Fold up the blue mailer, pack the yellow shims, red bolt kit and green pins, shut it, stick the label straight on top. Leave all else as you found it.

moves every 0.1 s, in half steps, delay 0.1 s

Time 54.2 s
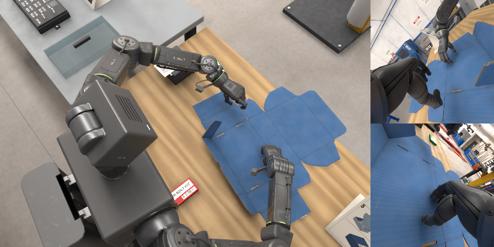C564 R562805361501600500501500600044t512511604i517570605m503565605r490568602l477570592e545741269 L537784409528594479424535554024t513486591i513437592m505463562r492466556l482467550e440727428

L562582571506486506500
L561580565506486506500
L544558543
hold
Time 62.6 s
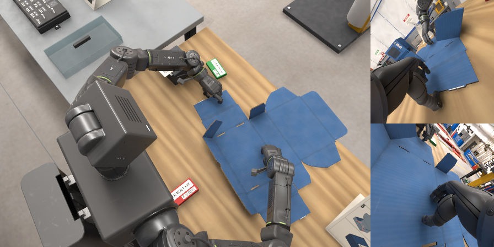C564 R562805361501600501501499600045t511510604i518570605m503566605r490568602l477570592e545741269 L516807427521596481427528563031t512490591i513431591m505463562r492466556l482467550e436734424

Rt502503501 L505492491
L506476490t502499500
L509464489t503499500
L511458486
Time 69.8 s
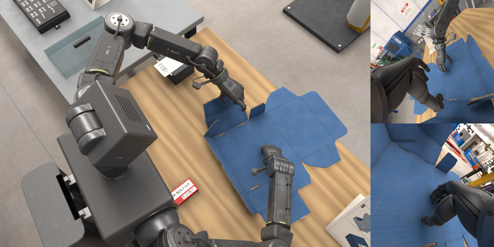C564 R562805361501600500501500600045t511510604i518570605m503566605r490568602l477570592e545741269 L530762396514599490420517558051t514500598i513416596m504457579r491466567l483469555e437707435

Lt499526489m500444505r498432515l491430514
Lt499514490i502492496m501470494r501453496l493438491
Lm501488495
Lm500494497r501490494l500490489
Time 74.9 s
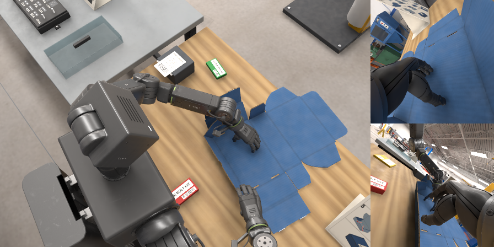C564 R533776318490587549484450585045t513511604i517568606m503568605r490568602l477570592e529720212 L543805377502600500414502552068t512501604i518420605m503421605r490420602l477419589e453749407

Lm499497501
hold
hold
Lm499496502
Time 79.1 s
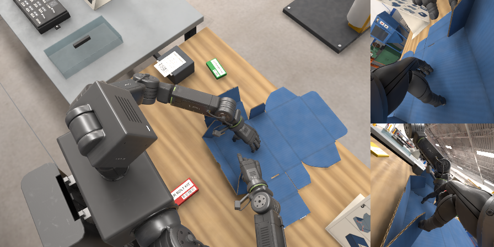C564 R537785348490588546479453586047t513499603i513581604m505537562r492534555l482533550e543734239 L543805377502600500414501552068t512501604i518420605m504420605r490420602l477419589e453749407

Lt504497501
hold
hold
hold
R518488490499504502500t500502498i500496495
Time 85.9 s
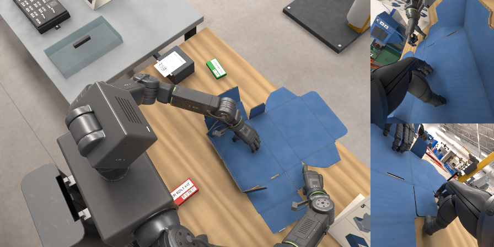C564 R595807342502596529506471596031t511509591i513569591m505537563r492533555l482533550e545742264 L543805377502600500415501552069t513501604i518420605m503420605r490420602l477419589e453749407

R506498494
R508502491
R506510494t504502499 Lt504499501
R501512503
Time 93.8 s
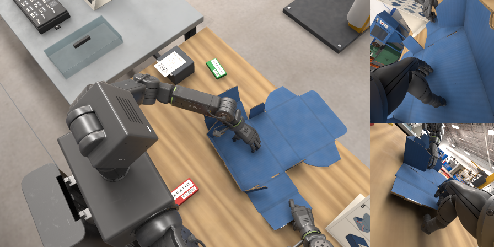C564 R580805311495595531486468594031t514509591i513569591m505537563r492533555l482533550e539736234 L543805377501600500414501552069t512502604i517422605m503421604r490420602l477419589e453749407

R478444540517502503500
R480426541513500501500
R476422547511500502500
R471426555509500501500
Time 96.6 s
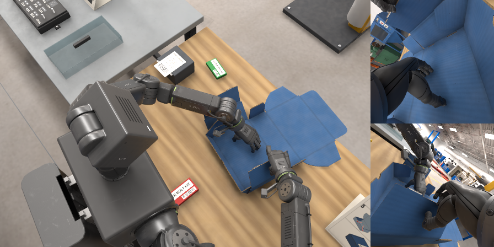C564 R560774347496595531486469594021t514515591i514562591m505536562r492533555l482533550e551725244 L543805377501600500414501552069t512502604i517422605m503421604r490420602l477419589e453749407

R565444469482490499500t500501500i501497499m500500499r500500499l500500499
R583460499479482496500t500504499i501495498m500500498r500501498l500501498
R593482524474476493500t501506499i501494499m500500498r500500498l500500498
R598500536473474491500t501507499i501495499m500500498r500500498l500500498
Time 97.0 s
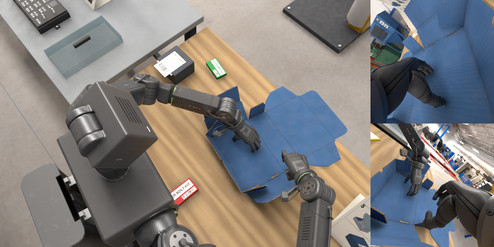C564 R572766342496598520479480596016t513518590i515558590m505536561r492534554l482533549e553718242 L543805376501600500414501551069t512502604i517422605m503421604r490420602l477419589e453749407

R587524546479476485500t500500501i499503502m500500502r500500502l500500501
R572554551485482479500t500498501r500500502
R560578555491486473500
R554592558494488471500e492524594
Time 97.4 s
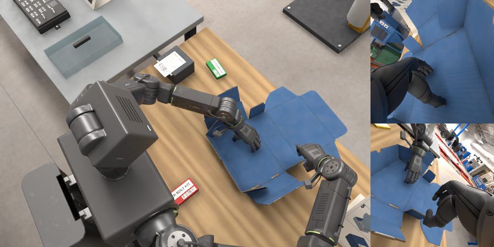C564 R586771349503600508466493594015t514520591i514559592m505536562r492534555l482533549e557719261 L543805377501600500414501552069t512502604i517422605m503421604r490420602l477419589e453749407

R543588549497490475500l501500501
R528574531
R513562513499498490500
R505554503
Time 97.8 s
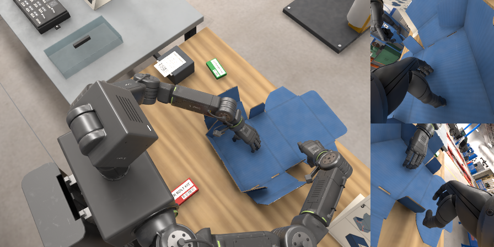C564 R593784356514599507460500592016t514519591i514560592m505536562r492534555l482533550e556723276 L543805377501600500414501552069t512502604i517422605m503421604r490420602l477419589e453749407

R502552501
R501550503
R501542503
R502526501
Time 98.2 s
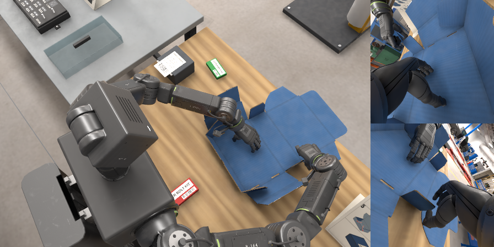C564 R593793356516599507460500592016t514519591i514560592m505536562r492534555l483533550e554727279 L543805377501600500414501552069t512502604i517422605m503421604r490420602l477419589e453749407

hold
hold
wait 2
Rt501505500i501495500
hold
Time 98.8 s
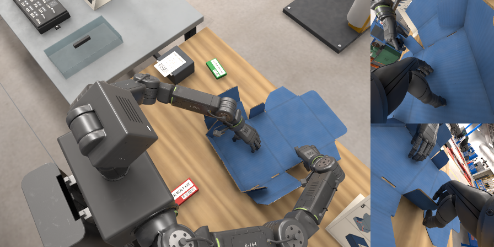C564 R593795356516598507460500592016t514519591i514560592m505536562r492534555l483533550e553729281 L543805377501600500414501552069t512502604i517422605m503421604r490420602l477419589e453749407

Ri501495500
Ri500495500
Rt500501500i500495500
Rt500502500i501495500
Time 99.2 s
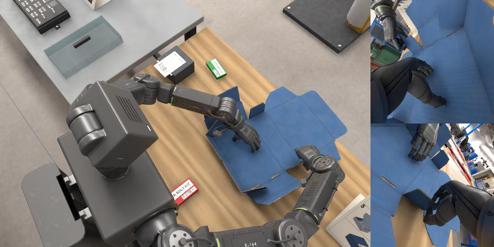C564 R593795356516598507460500592008t515524591i515554592m505536562r492534555l483533550e553729281 L543805377501600500414501552069t512502604i517422605m503421604r490420602l477419589e453749407

Rt500503500i501494500
Rt500504500i501494500
Ri500494500
Rt500503500i501495499
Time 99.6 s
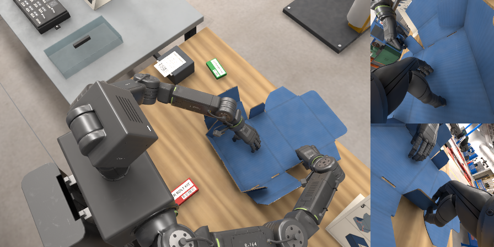C564 R593795356516598507460500592002t515527591i516547592m505536562r492534555l483533550e553729281 L543805377501600500414501552069t512502604i517422605m503421604r490420602l477419589e453749407

Rt500504500i500497499
Rt500504499
Rt500504497i500496497
Rt502512493i503488492m500500498r500500498l500500498
Rt503519487i505482485m500500497
Rt503520486i505481484r500500497
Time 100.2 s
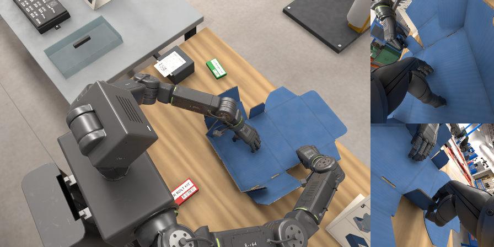C564 R593795356516598507460500592000t515530590i516542591m505536561r492534554l482533549e553729281 L543805377501600500414501552069t512502604i517422605m503421604r490420602l477419589e453749407

Rt503521486i505481483m500500497l500500498
Rr500500498
R498500499m500500497r500500498l501500498
R483490497r500500498l501500498
R466480494
R452476487i505481483m500500498r500500498l500500498
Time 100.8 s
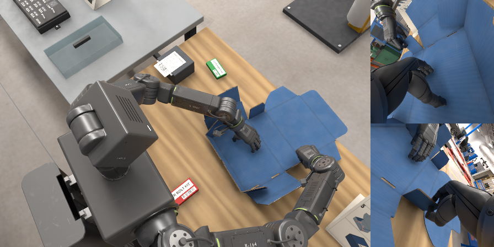C564 R593794356516598507460500592000t515530590i516542591m505537558r492533551l483533546e553728280 L543805377501600500414501552069t512503604i518422605m503421604r490420602l477419589e453749407

R444480480e510486434
R440488475m500500498r500501498
R438496474
R437506473m500500498l500501499
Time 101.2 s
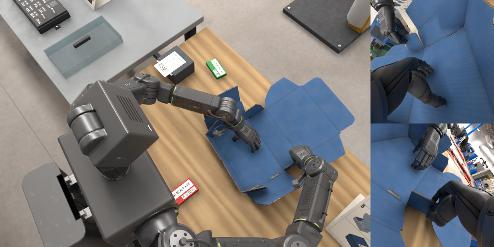C564 R585790354517598507460500592000t513531590i516542591m505537556r492534549l482533544e555726269 L543805377501600500414501552069t512503604i518422605m503421604r490420602l477419589e453749407

R438514472
R440524471m500500498r499501499
R444532473
R448540473
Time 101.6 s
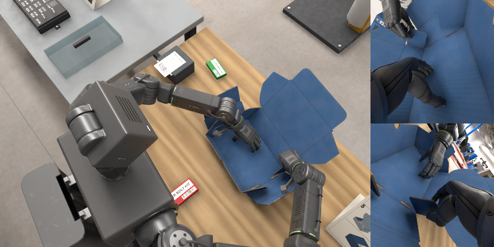C564 R575790349517598507461500592000t513531590i516542591m505537554r492534548l482534543e554726260 L543805376501600500414501552069t512503604i517422605m503421604r490420602l477419589e453749407

R455544477
R469536486
R484524492
hold
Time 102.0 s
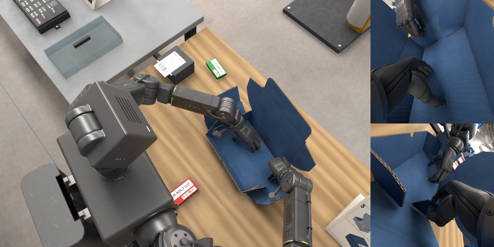C564 R567795345517598507460500592000t514531590i516542591m506537553r491535547l482534543e552728255 L543805376501600500414501552069t512502604i517422605m503421604r490420602l477419589e453749407

hold
hold
hold
R501510503
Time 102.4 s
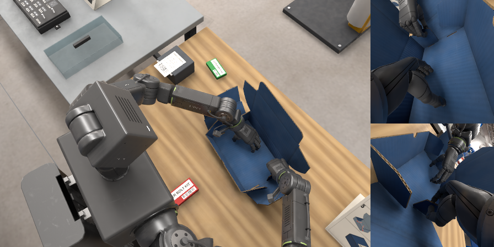C564 R566796345516598507460500592000t514531590i516542591m506537553r491535547l482534543e552728255 L543805376501600500414501552069t512502604i517422605m503421604r490420602l477419589e453749407

R501514503
R501516503
hold
hold
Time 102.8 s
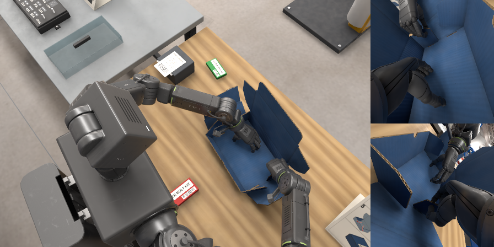C564 R566796345517598507460500592000t514530590i516542591m506537553r491535547l482534543e552728255 L543805376501600500414501552069t512502604i517421605m503421604r490420602l477419589e453749407

R502516501
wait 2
L496474507498500499500t501498501l500501501
R502518501 L487442511497498498500t501503500i501495499m501495500r500496499l500498499
L477404519493496489500t501512497i501488497m501489498r500488497l500490495
L467386524489496484500t500517495i500483495m500483496r500484496l500487491
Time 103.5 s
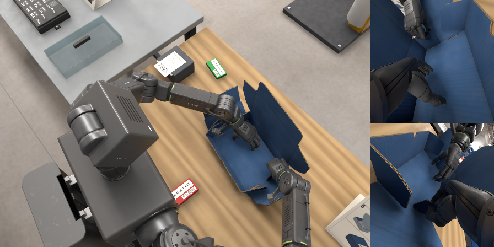C564 R567797345516598507460500592000t514530590i516541590m506538552r491535547l482534543e552729255 L542800378502600499414502551071t512502604i518419605m503418605r490418602l477419589e452749409

L461378530486494480500t500514495i500486495r500486496e433462553
L457382532485494479500e428458552
L441408544488494481500m500497499l499495496
L423440554490492485500l499498498
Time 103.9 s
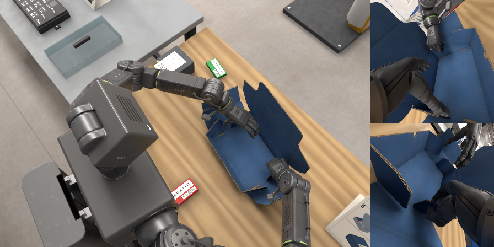C564 R567797345516598507460500592000t514530590i516541590m506538552r491535547l482534543e552729255 L536780382514599492413516547081t513518599i518403600m503403601r490402598l477408583e441743417

L407470565491490488500l499498498
L395488572493490489500l499498498
L392498575495490490500l500498498
L389500575495490490500
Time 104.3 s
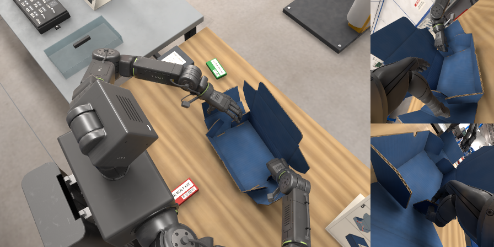C564 R567797345516598507460500592000t514530590i516541590m506538552r491535547l482534543e552729255 L520774394523597489413526541081t513519599i518402599m503402601r490402598l477408583e421735423

L389500575495490490500
L392502577494490491500
L407510588
L423520603
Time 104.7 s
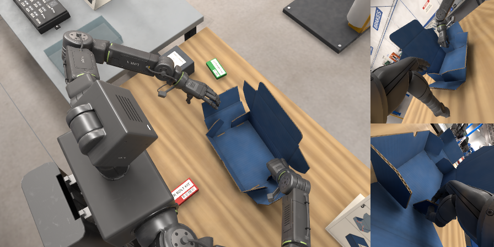C564 R567797345517598507460500592000t514530590i516541590m506538552r491535547l482534543e552729255 L501774406530595487412532535081t513519599i518402599m503402601r490402598l478408583e402717426

L438534605501498503500
R498518499 L448548597504500505500
L466562564505500508500
L485572528
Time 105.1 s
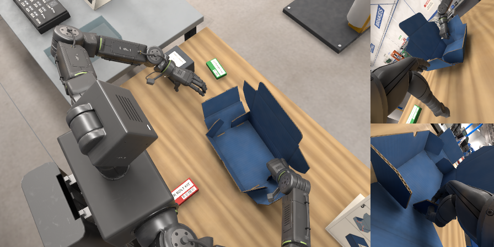C564 R567797345517598507460500592000t514530590i516541590m506538552r491535547l482534543e552729255 L491780423529595488412531535081t513519599i518402599m503402601r490402598l478408583e396710426

L498576503503500507500
L503572495503500507500
L504552493
hold
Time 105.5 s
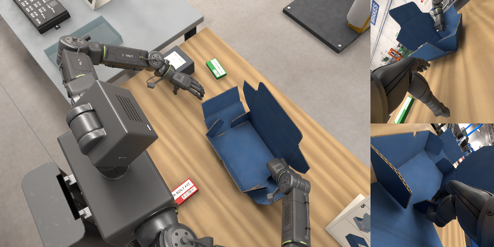C564 R567797345517598507460500592000t514530590i516541590m506538552r491535547l482534543e552729255 L490793425525596489411528535081t513519599i518402599m503402601r490402598l478408583e397719424

Ri504482485m500500501r500501499l500501499
R498516499
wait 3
L500500500
hold
hold
L500498500
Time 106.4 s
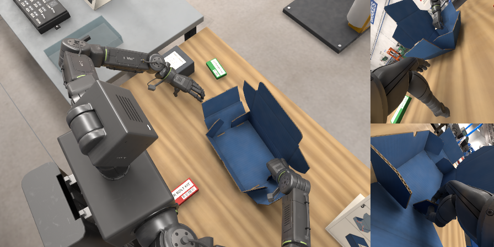C564 R567797345517598507460500592000t514530590i517541590m506538552r491536547l482535542e552729255 L490795425525596490410527535081t513519599i518402599m503402601r490402598l478408583e398721423

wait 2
L501500498
hold
Le504492505
Le511478513
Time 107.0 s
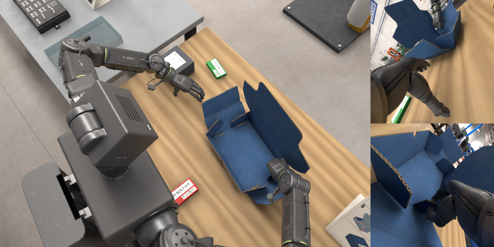C564 R567797345517598507460500592000t514530590i517541590m506538552r491536547l482535542e552729255 L489795425525596490410527535081t513519599i518402599m503402601r490402598l478408583e398721423

Le516468519
Le520466521
Le516466519
Le517470518
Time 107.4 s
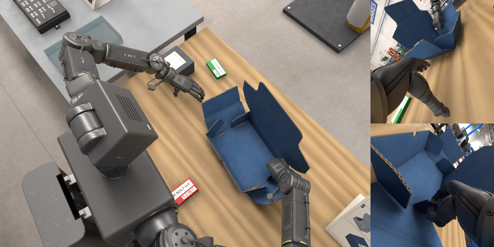C564 R567797345517598507460500592000t514530590i517541590m506538552r491536547l482535542e552728255 L490795424525596490410527535081t513519599i518402599m503402601r490402598l478408583e400717426

Le518474516
Le515472514
Le518476513
Le514476511
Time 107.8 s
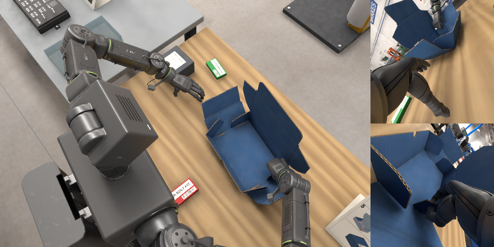C564 R567797345517598507460500592000t514530590i517541590m506538552r491536547l482535542e552729255 L490795425525596490410527535081t513519599i518402599m503402601r490402598l478408583e403712429

L503498495
L516484474499496495500e506486506
L528470449496494488500
L539460432495494485500
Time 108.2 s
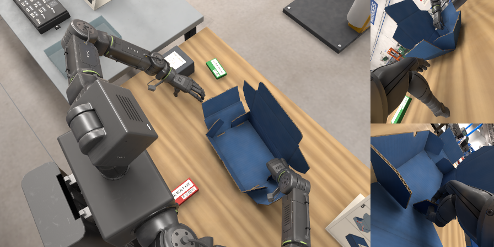C564 R567797345517598507460500592000t514530590i517541590m506538552r491536547l482535542e552729255 L490794423526596490410528535081t513519599i518402599m503402601r490402598l478408583e406709430

L540456426495492485500
L541454422496486488500
L539456421497480493500
L537462415499474495500
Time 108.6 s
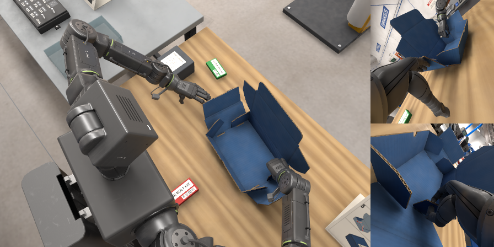C564 R567797345517598507460500592000t514530590i517541590m506538552r491536547l482535542e552729255 L497787412534593489411536529081t513519599i518403599m503402601r490402598l478408583e404709430

L537470415499472495500
L537480415499468490500
L541488417498466487500e497606451
L542500415499462483500e504624432
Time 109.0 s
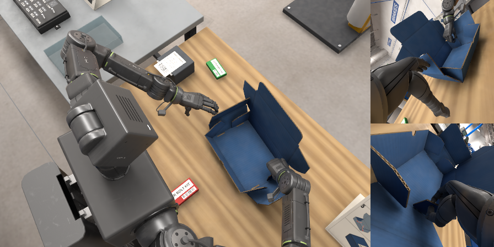C564 R567797345517598507460500592000t514530590i517541590m506538552r491536547l482535542e552729255 L504782397538592494409539514081t513519599i517403600m503402601r490402598l478408583e402719426

L543514418500462481500
L539528428501462475500i501500500
L532534444503464476500
R499516497 L519528465503476480500
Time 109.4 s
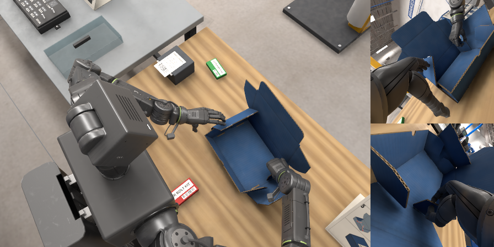C564 R566797345517598507460500592000t514530590i517541590m506538552r491536547l482535542e552728255 L511783384549587503413549494081t513519599i517403599m503402601r490402598l478408583e402741412

L509516482502488489500i502500500
hold
Li503501501
hold
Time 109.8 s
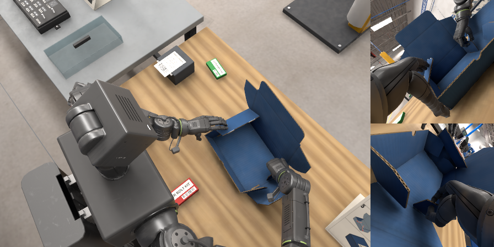C564 R566797345517598507460500592000t514530590i517541590m506538552r491536547l482535542e552729255 L513786380555583509419556485081t513519599i516402599m503402601r490402598l478408583e400751400

Li503501501m500501501r500501501l499499499
L506502494501502498500t500493504i502506504m500507504r500507504l499508505
L510504492502502492500t500488505i501511505m500512504r500512504l499512507
L512504491503502488500i501514505m500513503r500513503
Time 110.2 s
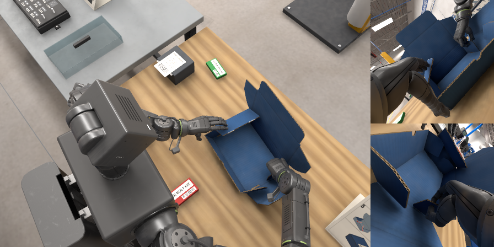C564 R566797345517598507460500592000t514530590i517541590m506538552r491536547l482535542e552728255 L513786380556582510419557485081t513518600i517403600m503404602r490403599l477411585e400751399

L514506492504502486500t500487503i501515504m500512502r500511501l500510504
L514506492504502486500t500492501m500511500r500510501l500511502
L515508490503504488500t500502499i502508502m500512500r500513500l500511501
L515508490502504489500t500509498i501508502m500512500r500513500l500505500
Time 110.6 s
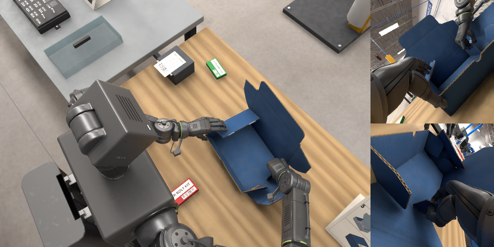C564 R567797345517598507460500592000t514530590i517541590m506538552r491536547l482535542e552728255 L515786380562578511424563485076t512504604i516413604m503419605r490418602l477426592e399754393

L515510490502504489500i501512501m500512500r500512500l500505500
L515510490502504492500t500497501i501502501m501500500r500499500l500499501
L516514489t501483503i501503501m501500500l500493500e509514482
L516514489501504498500e512510491
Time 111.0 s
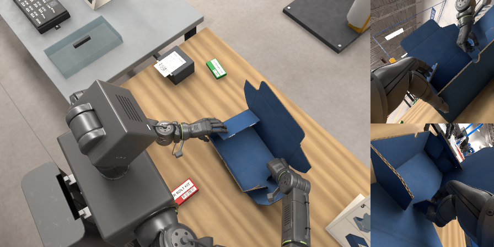C564 R567797345517598507460500592000t514530590i517541590m506538552r491536547l482535542e552728255 L517786379568573512428569487075t512511603i517421605m502426605r490432602l477433592e399757387

L519514488i501504500e516510496
L518510490499502506500t500494500i501503500m500502500
R499518497 L518510490498502515500t500496500m500502500
L517510492497502524500t500496500i501502500m500503500r500501500l500501500
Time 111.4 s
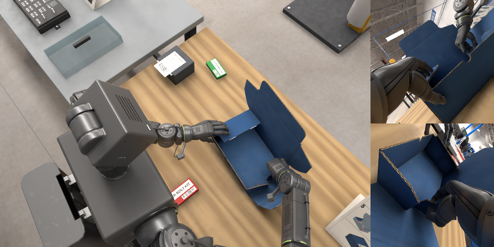C564 R567797345517598507460500592000t514530590i517541590m506538552r491536547l482535542e552729255 L519788378568573511429569487063t512499605i517422606m503425605r490426602l477425592e401759386

L516512493496504530500t501495500i500503500m500504500r500502500l500502500
L516512493494504536500t502494500
L515512495493504542500i500502500r500502500l500501500
L514512497493506547500t501492500i500502500r500502500l500501500
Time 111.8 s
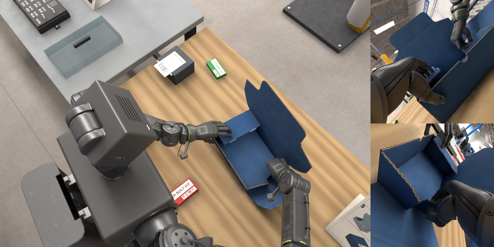C564 R567797345517598507460500592000t514530590i517541590m505538552r491536547l482535542e552729255 L521789377556582509419557486060t512498605i517425606m503426605r490428602l477427592e408757396

L510512499494508548500i500502500m501503500r500502500l500502500
L507512500495510546500r500501500
L506514501494510545500t500491500i500504500m500504500l500503500
L505514503495510544500t500490500i500505500m500504500l500503500
